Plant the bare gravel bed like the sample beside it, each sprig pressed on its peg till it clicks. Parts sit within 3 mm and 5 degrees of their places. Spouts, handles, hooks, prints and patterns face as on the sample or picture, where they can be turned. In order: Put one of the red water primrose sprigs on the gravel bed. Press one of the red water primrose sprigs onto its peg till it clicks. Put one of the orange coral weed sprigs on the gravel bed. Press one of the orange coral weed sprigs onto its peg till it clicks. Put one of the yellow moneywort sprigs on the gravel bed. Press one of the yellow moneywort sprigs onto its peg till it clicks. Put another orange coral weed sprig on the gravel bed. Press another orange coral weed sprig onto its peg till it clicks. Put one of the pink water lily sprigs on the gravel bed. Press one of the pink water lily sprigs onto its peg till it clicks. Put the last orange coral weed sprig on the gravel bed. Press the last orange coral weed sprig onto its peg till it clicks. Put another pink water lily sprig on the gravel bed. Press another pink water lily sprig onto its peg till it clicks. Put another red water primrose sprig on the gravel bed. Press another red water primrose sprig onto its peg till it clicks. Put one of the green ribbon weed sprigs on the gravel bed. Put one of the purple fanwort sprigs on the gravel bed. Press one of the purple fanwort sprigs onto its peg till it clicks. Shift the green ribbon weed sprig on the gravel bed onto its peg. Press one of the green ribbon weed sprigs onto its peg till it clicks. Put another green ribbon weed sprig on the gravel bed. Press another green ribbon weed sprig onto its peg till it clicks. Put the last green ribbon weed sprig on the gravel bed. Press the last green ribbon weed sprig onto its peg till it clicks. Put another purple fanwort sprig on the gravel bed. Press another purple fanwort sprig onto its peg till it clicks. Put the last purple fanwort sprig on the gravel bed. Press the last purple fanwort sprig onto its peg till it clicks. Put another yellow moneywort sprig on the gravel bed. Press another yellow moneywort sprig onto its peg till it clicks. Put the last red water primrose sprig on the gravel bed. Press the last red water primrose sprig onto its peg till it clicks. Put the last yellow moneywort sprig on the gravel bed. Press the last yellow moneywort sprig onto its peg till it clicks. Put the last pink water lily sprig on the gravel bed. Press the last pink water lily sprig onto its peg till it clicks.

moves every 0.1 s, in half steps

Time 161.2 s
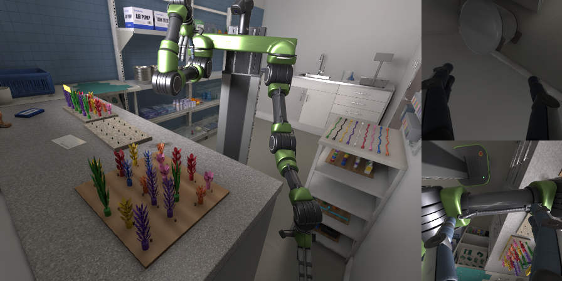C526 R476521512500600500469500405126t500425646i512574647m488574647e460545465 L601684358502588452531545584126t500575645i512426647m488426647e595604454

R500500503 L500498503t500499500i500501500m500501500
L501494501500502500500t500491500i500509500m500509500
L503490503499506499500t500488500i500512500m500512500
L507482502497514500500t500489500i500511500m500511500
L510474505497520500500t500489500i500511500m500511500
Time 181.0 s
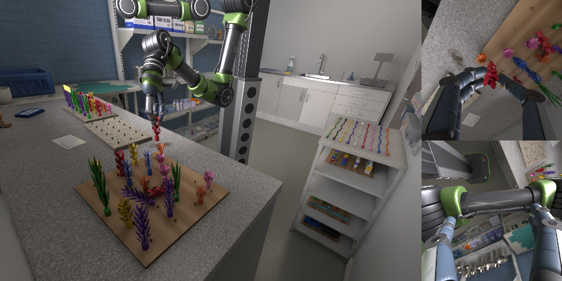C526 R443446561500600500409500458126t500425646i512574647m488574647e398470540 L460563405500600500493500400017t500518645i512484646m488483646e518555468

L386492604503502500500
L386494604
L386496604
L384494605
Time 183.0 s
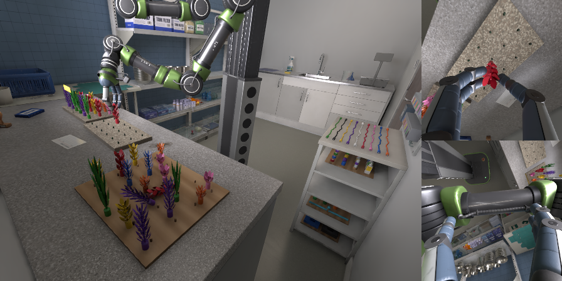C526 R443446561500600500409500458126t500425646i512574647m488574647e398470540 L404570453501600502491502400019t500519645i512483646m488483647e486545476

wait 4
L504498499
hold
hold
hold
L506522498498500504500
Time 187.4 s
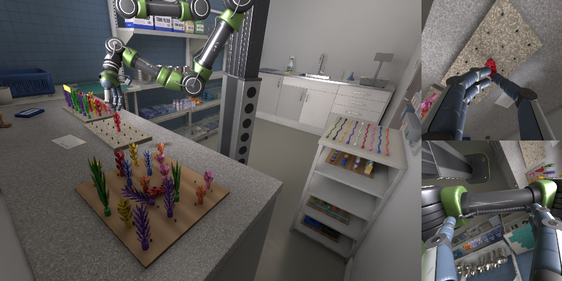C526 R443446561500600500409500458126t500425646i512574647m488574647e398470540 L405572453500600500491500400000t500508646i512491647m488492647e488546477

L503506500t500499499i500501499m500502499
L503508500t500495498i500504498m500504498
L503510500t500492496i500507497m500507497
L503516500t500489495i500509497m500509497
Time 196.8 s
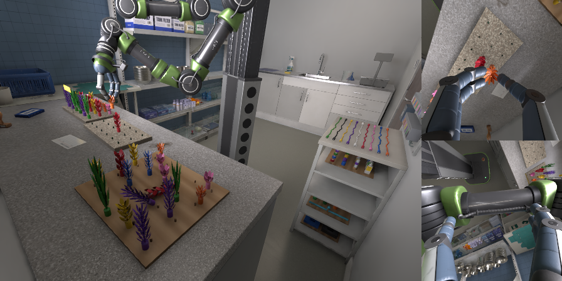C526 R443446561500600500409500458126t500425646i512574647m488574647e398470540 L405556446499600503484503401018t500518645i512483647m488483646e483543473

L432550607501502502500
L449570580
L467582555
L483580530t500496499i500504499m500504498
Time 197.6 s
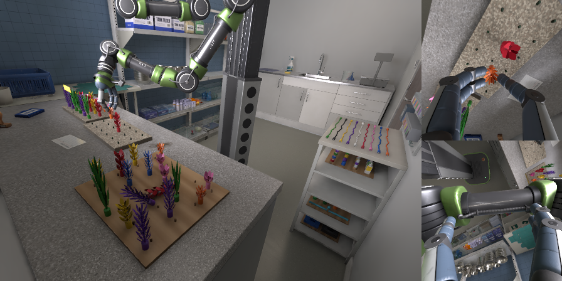C526 R443446561500600500409500458126t500425646i512574647m488574647e398470540 L395576462498600504483504401018t500518645i512483647m488483646e482543479

L503514500
L503506500
hold
hold
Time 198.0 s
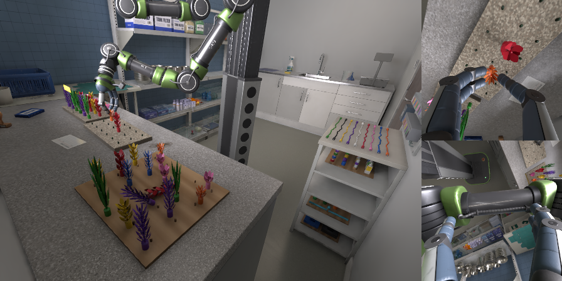C526 R443446561500600500409500458126t500425646i512574647m488574647e398470540 L395578462498600504483504402018t500518645i512483646m488483646e483543479

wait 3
L502500499
L503500497
hold
L503498497
hold
hold
L504518499
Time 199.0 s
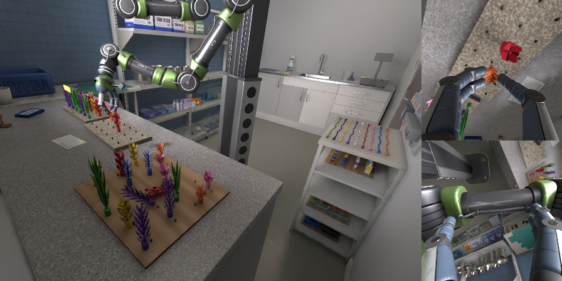C526 R443446561500600500409500458126t500425646i512574647m488574647e398470540 L395578461498600504483504402018t500519645i512483646m488483646e483543479

L504536499
L504544499
L504540499
L504530499
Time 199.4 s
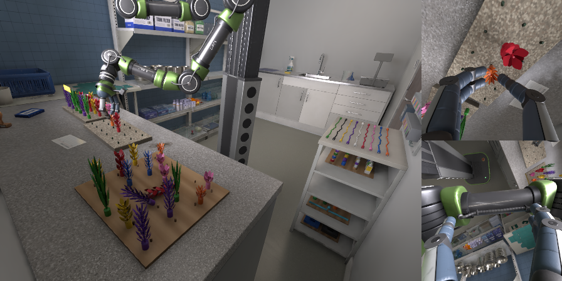C526 R443446561500600500409500458126t500425646i512574647m488574647e398470540 L395584461498600504483504402018t500519645i512483646m488483646e484544478

L504520499
L503512500
Lt500496499
Lt500495499i500503499
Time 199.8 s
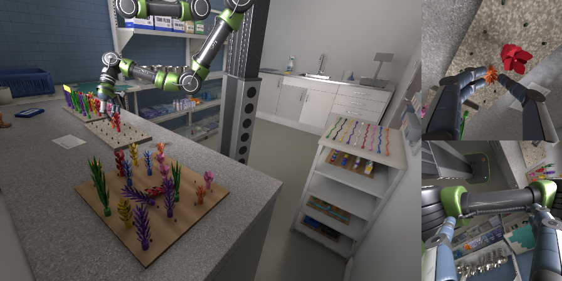C526 R443446561500600500409500458126t500425646i512574647m488574647e398470540 L395587461498600504483504402018t500519645i512483646m488483646e485544478

hold
Li500504499
hold
Lt500496499i500504499m500503499
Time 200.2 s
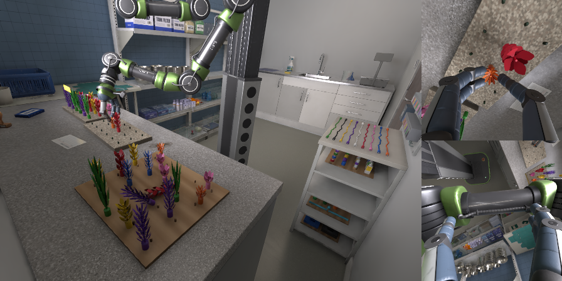C526 R443446561500600500409500458126t500425646i512574647m488574647e398470540 L395587461498600504483504402020t500519645i512482647m488482646e485545479

L500498500t500498500i500502500m500501500
L498500501t500501500i500499500m500499500
Lt500502500i500498500m500498500
L500500500t500503499i500497499m500497499
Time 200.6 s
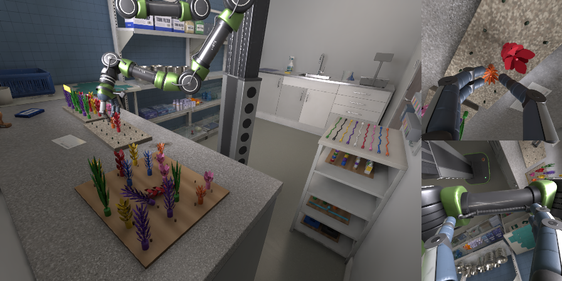C526 R443446561500600500409500458126t500425646i512574647m488574647e398470540 L395587461498600504483504402024t500521646i512480647m488480646e485544479

L502492499t500503500i500497500m500496500
L503482500t500503500i500497500m500497500
L503472500
L503470500499500498500t500495500i500505500m500503501
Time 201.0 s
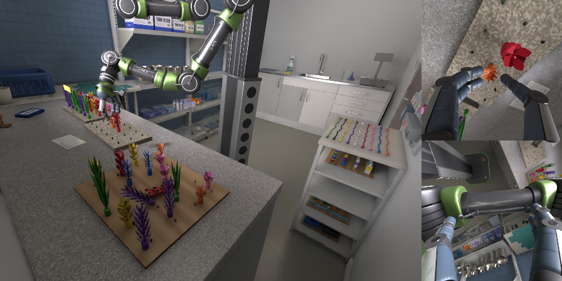C526 R443446561500600500409500458126t500425646i512574647m488574647e398470540 L395584461498600504483504402029t500524646i512478647m488478646e484544479

L503476500496500498500
L501482502495500497500m500504500
L501488502493500498500t500495500i500506500m500506500
L501492502493500498500t500495500i500505500m500506500
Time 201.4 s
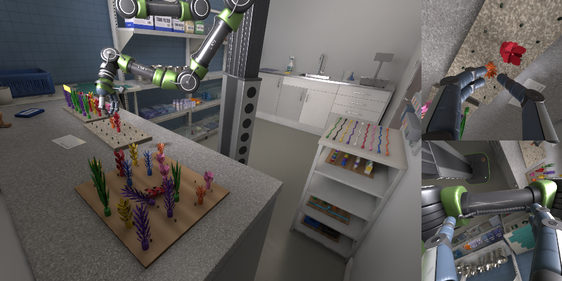C526 R443446561500600500409500458126t500425646i512574647m488574647e398470540 L395582461499600501483501402016t500517646i512484647m488483647e483543479

Lt500495500i500505500m500505500
Lt500495500i500506500m500506500
L503500500t500495500i500506500m500506500
L503502500t500495500i500506500m500506500
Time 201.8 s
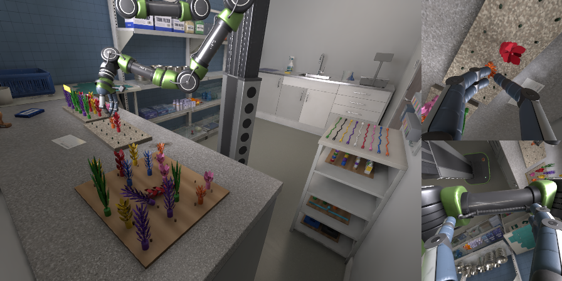C526 R443446561500600500409500458126t500425646i512574647m488574647e398470540 L395581461500600500483500401004t500511646i512491647m488489647e483543479

L503506500t500495500i500506500m500506500
L503508500t500495500m500506500
L503508500t500496499i500503499m500503499
L503510500t500493496i500506497m500506497
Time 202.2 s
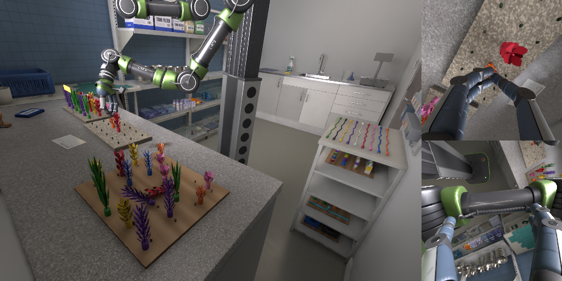C526 R443446561500600500409500458126t500425646i512574647m488574647e398470540 L395583461500600500483500402000t500506645i512495647m488495647e483543479

L503514500t500491496i500508497m500507497
L503520500
L503522503t500498500i500502500m500501500
L503526503t500497499i500502499m500502499
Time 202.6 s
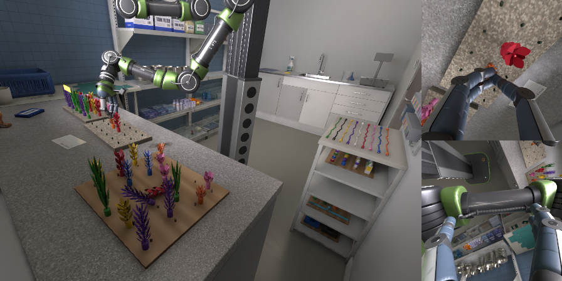C526 R443446561500600500409500458126t500425646i512574647m488574647e398470540 L395584462499600499483499401000t500504644i512498646m488497646e483544479

L503526503t500494497i500505498m500505498
Lt500491496i500507497m500507497
hold
L503526500
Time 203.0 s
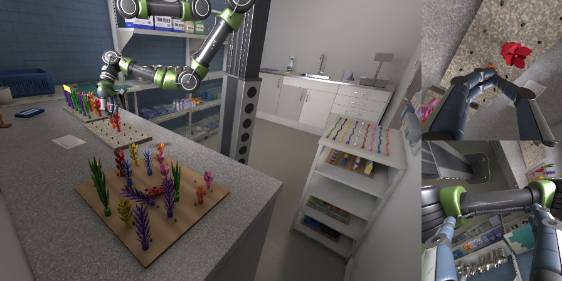C526 R443446561500600500409500458126t500425646i512574647m488574647e398470540 L395584462499600499483499401000t500504644i512498645m488497645e483543480

hold
hold
L503510500t500494497i500504498m500504498
L503492500t500505500i500493500m500494500
L504470499t500517501i500482501m500485501
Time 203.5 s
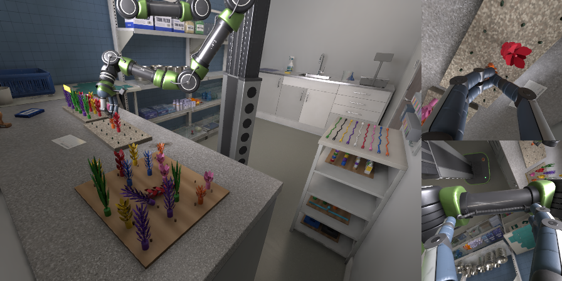C526 R443446561500600500409500458126t500425646i512574647m488574647e398470540 L395584462500600500483500402000t500506643i512495645m488495645e483543480

L508448494t500519502m500484501
L517424476500498500500t500517501i500483501m500483501
L532416453t500509501
L546426424500496500500
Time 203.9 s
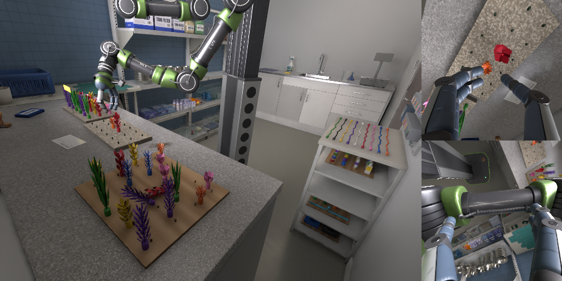C526 R443446562500600500409500458126t500425646i512574647m488574647e398470540 L397574458500600500483500401031t500525645i512477646m488477646e483543479

L556444398
L562464383500496500500
L565480374500494500500
L567488373500494500500
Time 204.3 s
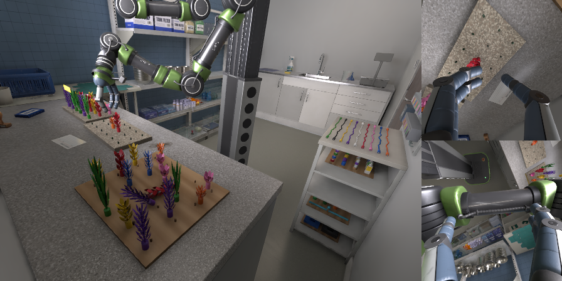C526 R443446561500600500409500458126t500425646i512574647m488574647e398470540 L406568439500600500486500401033t500526646i512475646m488476646e487545473

L568492372500494500500
L568494372500494500500
L570496371500492500500
L570498371499492498500
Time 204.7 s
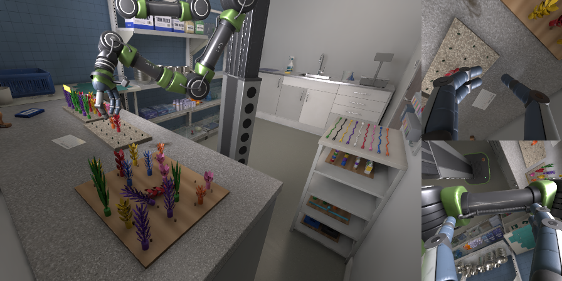C526 R443446561500600500409500458126t500425646i512574647m488574647e398470540 L416567419500600501490501401033t500526646i512475646m488476646e492547466

L570498371497492500500
L568496372497492500500
L568496372498492501500
L568494372500492500500
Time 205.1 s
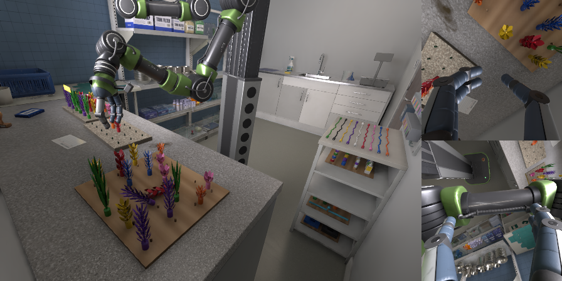C526 R443446561500600500409500458126t500425646i512574647m488574647e398470540 L427567398500600500494500400033t500526646i512475646m488476646e495547459

L568496372500492500500
L568494372499492498500
L568496372497492500500
L568494372498492501500
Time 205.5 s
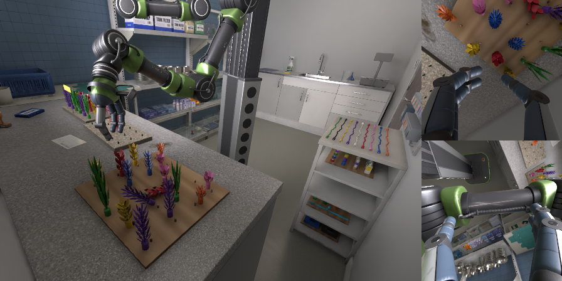C526 R443446561500600500409500458126t500425646i512574647m488574647e398470540 L437566378500600500498500400033t500526646i512475646m488476646e496545450

L570496373498492501500
L570494373498492501500
L570496373497492500500
L570494373499492498500
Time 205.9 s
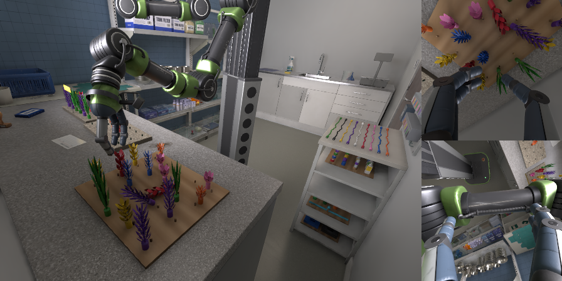C526 R443446561500600500409500458126t500425646i512574647m488574647e398470540 L448566358500600500502500400033t500526646i512475646m488476646e498541440

L567496373
L567498376500494500500
L562504383498496501500
L556518400498496501500
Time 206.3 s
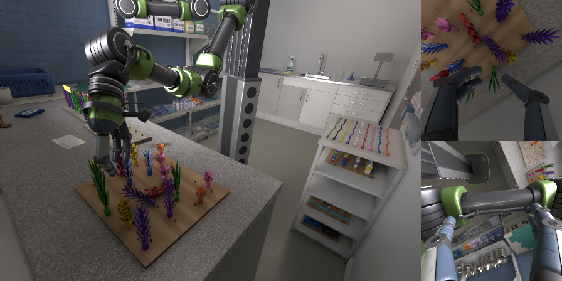C526 R443446561500600500409500458126t500425646i512574647m488574647e398470540 L458566338500600501505501400033t500526646i512475646m488476646e499535428

L545532419
L531544449
L517546473
L508540491
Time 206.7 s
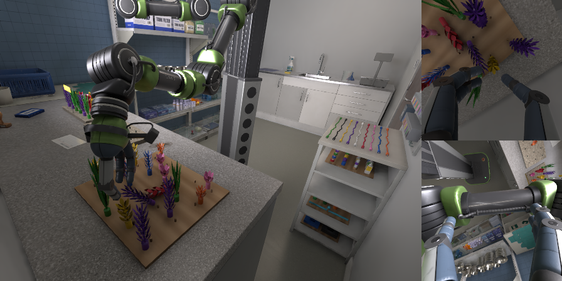C526 R443446561500600500409500458126t500425646i512574647m488574647e398470540 L462573329500600501506501400033t500526646i512475646m488476646e501531423

L504530499
L501518502
hold
hold
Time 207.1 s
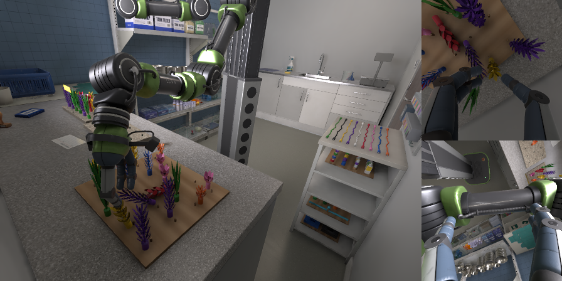C526 R443446561500600500409500458126t500425646i512574647m488574647e398470540 L463576329500600500506500400033t500526646i512476646m488476646e501531423

L501500504m500499501
hold
hold
hold
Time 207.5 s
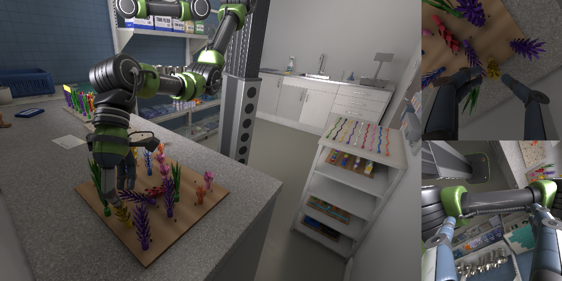C526 R443446561500600500409500458126t500425646i512574647m488574647e398470540 L463577329500600500506500400033t500526646i512476646m488476647e501531423

hold
L501498504m500498501
Lm500498500
L499498506
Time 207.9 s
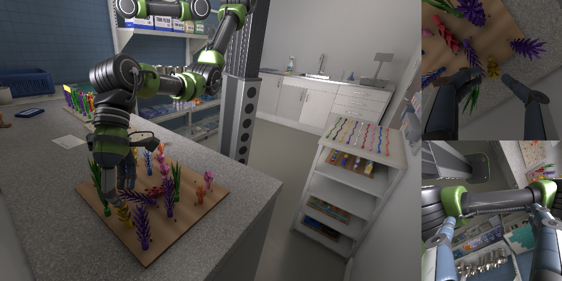C526 R443446561500600500409500458126t500425646i512574647m488574647e398470540 L463577329500600500506500400033t500526646i512476646m488475647e501531423

Lm500499500
hold
hold
Lm500501500
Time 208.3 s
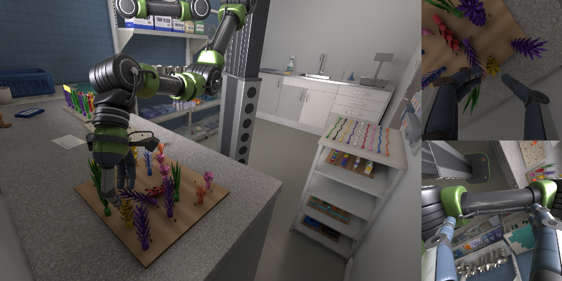C526 R443446561500600500409500458126t500425646i512574647m488574647e398470540 L462577329500600500506500400033t500526646i512476646m488474647e501532423

hold
hold
L503496503
L503500503
L504512502
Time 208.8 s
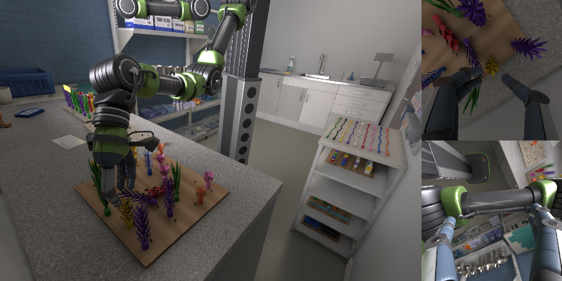C526 R443446561500600500409500458126t500425646i512574647m488574647e398470540 L462577329500600500506500400033t500526646i512476646m488475647e501532423

L506526501
L506538501
L503542500t500494500i500504501m500505500
L501536502
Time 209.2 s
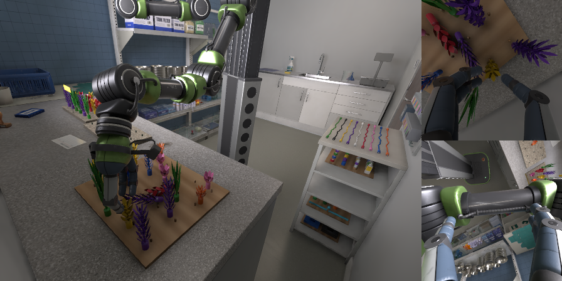C526 R443446561500600500409500458126t500425646i512574647m488574647e398470540 L463582329500600500506500400031t500525646i512476646m488476647e502532423

L501524502i500504500m500505500
L501512504t500495500i500506500m500506500
L501506504t500498499i500502499m500501499
Lt500495498i500504499m500503499
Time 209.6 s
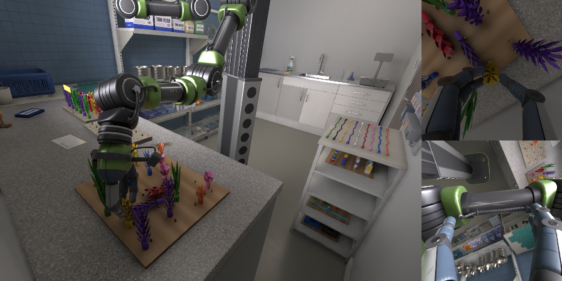C526 R443446561500600500409500458126t500425646i512574647m488574647e398470540 L463585329500600500506500400022t500520646i512480647m488482647e502532424

Lt500493497i500505498m500503498
Lm500504499
Lm500504499
Li500505499m500504499
hold
L501496504
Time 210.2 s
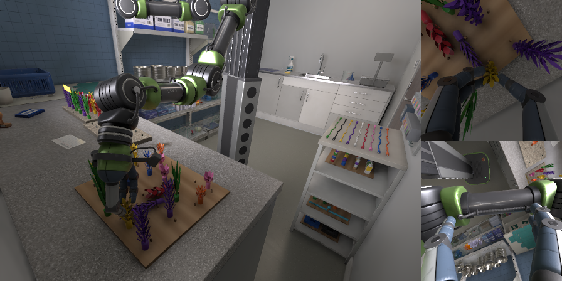C526 R443446561500600500409500458126t500425646i512574647m488574647e398470540 L463585329500600500506500400019t500518644i512481646m488482646e502532424

L503486503
L501470504
L501446504
L498424510
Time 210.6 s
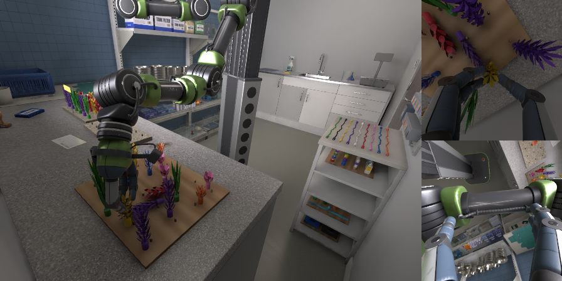C526 R443446561500600500409500458126t500425646i512574647m488574647e398470540 L463582329500600500506500400018t500517644i512481646m488482646e502532424

L490408529
L481400552500502500500
L469408582500504500500
L459424605500506500500
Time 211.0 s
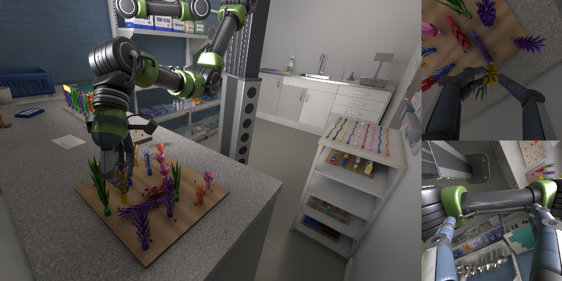C526 R443446561500600500409500458126t500425646i512574647m488574647e398470540 L460568335499600500506500400018t500517644i512482646m488482646e501534426

L451444623503508500500
L447460631503510500500
L446474637503510500500
L445482638503512500500
